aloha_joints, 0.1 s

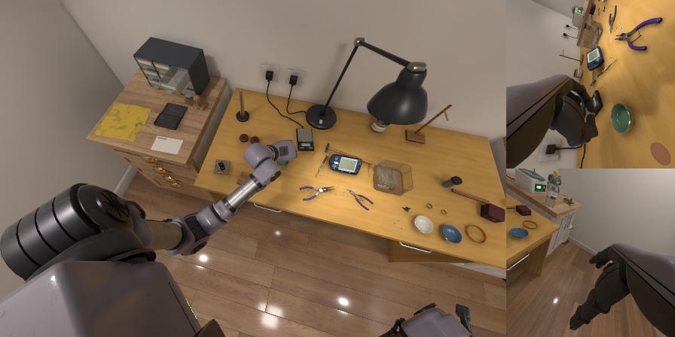R joints 10 6 118 -26 -98 48, 470 -383 960, 14 -3 -99, 55 -83 10, 96, tips 15 -12 123, 26 105 124, 5 106 125, -16 106 122, -40 102 103. L joints 5 0 101 3 -50 -47, 564 287 831, 42 39 -82, -80 59 -13, 0, tips 15 -36 108, 22 -55 109, 5 -44 68, -12 -41 61, -27 -38 55. Torso joints 616. Base. Camera 199 48 1547, 27 34 -90, 78 -63 0
[0.080, -0.006, 1.755, 0.054, -0.877, -0.826, 0.00, 0.015, -0.036, 0.108, 0.022, -0.055, 0.109, 0.005, -0.044, 0.068, -0.012, -0.041, 0.061, -0.027, -0.038, 0.055, 0.176, 0.106, 2.067, -0.450, -1.704, 0.834, 1.00, 0.015, -0.012, 0.123, 0.026, 0.105, 0.124, 0.005, 0.106, 0.125, -0.016, 0.106, 0.122, -0.040, 0.102, 0.103, 0.616, 0.000, 0.000, 0.000]

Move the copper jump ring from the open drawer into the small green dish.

[0.078, -0.006, 1.743, 0.055, -0.863, -0.827, 0.00, 0.016, -0.039, 0.107, 0.022, -0.053, 0.108, 0.005, -0.044, 0.068, -0.012, -0.041, 0.061, -0.027, -0.038, 0.055, 0.176, 0.106, 2.067, -0.450, -1.704, 0.834, 1.00, 0.015, -0.012, 0.123, 0.026, 0.105, 0.124, 0.005, 0.106, 0.125, -0.016, 0.106, 0.122, -0.040, 0.102, 0.103, 0.615, 0.000, 0.000, 0.000]
